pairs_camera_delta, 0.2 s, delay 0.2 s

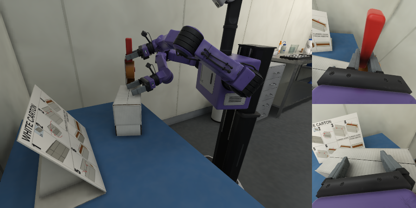R -132 -79 852, -89 39 -24, -40 -39 83, 94. L -161 -273 919, -94 32 10, -9 -53 84, 26. Base. Camera 473, 1 -91 -42

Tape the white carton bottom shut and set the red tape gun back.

R: position x=-1 y=+9 z=+4 rotation rx=+0.8 ry=+0.7 rz=-1.5 | L: position x=-1 y=-27 z=-13 rotation rx=-2.3 ry=-0.4 rz=-0.2 grip=-26 | base forward=+0 left=+0 turn_left=+0.0
